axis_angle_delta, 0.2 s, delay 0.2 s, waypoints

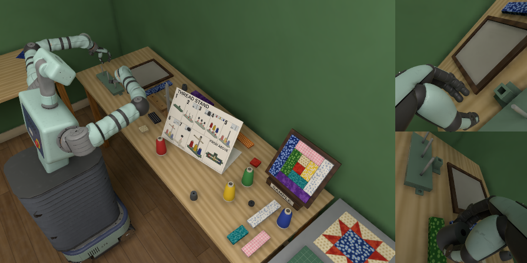R 525 154 148, 0 0 -100, 65 76 0, 28, tips 13 19 104, 20 60 105, 5 60 105. L 548 502 151, 0 0 -100, -100 1 0, 27, tips 13 -20 105, 20 -59 106, 5 -59 105. Base. Camera -61 -1206 1287, 43 54 -72, 78 -63 1

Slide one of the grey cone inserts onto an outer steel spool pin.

right position: 0.0 0.2 0.0; rotation: -0.97 -0.17 -0.15 0.1; gripper: 1.4; thumb: 0.1 1.5 -0.4; index: -0.1 -0.9 -0.2; middle: -0.1 -0.7 -0.3
left position: 0.0 0.2 -0.1; rotation: 0.11 -0.16 -0.98 0.8; gripper: 2.7; thumb: 0.0 0.0 0.0; index: 0.1 0.1 -0.1; middle: 0.0 0.0 0.0
base: 0.3 15.2 0.0
